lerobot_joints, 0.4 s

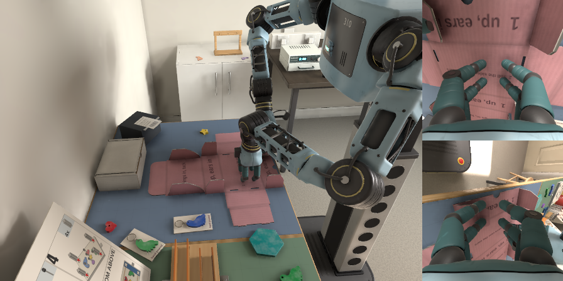R joints 66 52 -119 123 54 -23 -11, 270 -41 47, -2 63 -78, -3 78 63, 20, tips 18 -18 131, 19 18 131, -19 18 131, -19 -20 132. L joints 29 32 -65 108 44 -81 -25, 356 53 29, 1 -20 -98, -4 98 -20, 24, tips 18 22 133, 19 -18 131, -19 -18 131, -19 21 133. Torso joints 782. Base. Camera 507 771 690, -4 -81 -59, -100 6 -2
{"right_j1.pos": 65.7, "right_j2.pos": 51.7, "right_j3.pos": -119.2, "right_j4.pos": 122.8, "right_j5.pos": 54.3, "right_j6.pos": -23.3, "right_j7.pos": -11.4, "right_grip.pos": 18, "right_thumb_x.pos": 18.3, "right_thumb_y.pos": -18.3, "right_thumb_z.pos": 131.1, "right_index_x.pos": 18.6, "right_index_y.pos": 18.1, "right_index_z.pos": 131.1, "right_middle_x.pos": -18.6, "right_middle_y.pos": 18.1, "right_middle_z.pos": 131.1, "right_ring_x.pos": -18.6, "right_ring_y.pos": -20.1, "right_ring_z.pos": 131.9, "left_j1.pos": 28.6, "left_j2.pos": 32.1, "left_j3.pos": -64.5, "left_j4.pos": 107.7, "left_j5.pos": 44.2, "left_j6.pos": -80.7, "left_j7.pos": -25.3, "left_grip.pos": 21, "left_thumb_x.pos": 18.5, "left_thumb_y.pos": 22.3, "left_thumb_z.pos": 132.8, "left_index_x.pos": 18.6, "left_index_y.pos": -17.9, "left_index_z.pos": 131.1, "left_middle_x.pos": -18.6, "left_middle_y.pos": -17.9, "left_middle_z.pos": 131.1, "left_ring_x.pos": -18.6, "left_ring_y.pos": 21.1, "left_ring_z.pos": 132.7, "t1.pos": 782.3, "forward.pos": 0.0, "left.pos": 0.0, "turn_left.pos": 0.0}

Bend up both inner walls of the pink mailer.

{"right_j1.pos": 78.4, "right_j2.pos": 67.9, "right_j3.pos": -122.5, "right_j4.pos": 125.6, "right_j5.pos": 91.7, "right_j6.pos": -26.8, "right_j7.pos": -50.0, "right_grip.pos": 19, "right_thumb_x.pos": 18.3, "right_thumb_y.pos": -18.4, "right_thumb_z.pos": 131.2, "right_index_x.pos": 18.6, "right_index_y.pos": 18.3, "right_index_z.pos": 131.2, "right_middle_x.pos": -18.6, "right_middle_y.pos": 18.3, "right_middle_z.pos": 131.2, "right_ring_x.pos": -18.6, "right_ring_y.pos": -19.2, "right_ring_z.pos": 132.0, "left_j1.pos": 30.1, "left_j2.pos": 42.9, "left_j3.pos": -57.3, "left_j4.pos": 119.6, "left_j5.pos": 53.1, "left_j6.pos": -86.7, "left_j7.pos": -26.2, "left_grip.pos": 18, "left_thumb_x.pos": 18.5, "left_thumb_y.pos": 18.8, "left_thumb_z.pos": 131.5, "left_index_x.pos": 18.6, "left_index_y.pos": -18.1, "left_index_z.pos": 131.2, "left_middle_x.pos": -18.6, "left_middle_y.pos": -18.1, "left_middle_z.pos": 131.2, "left_ring_x.pos": -18.6, "left_ring_y.pos": 18.7, "left_ring_z.pos": 131.4, "t1.pos": 782.8, "forward.pos": 0.0, "left.pos": 0.1, "turn_left.pos": 0.0}
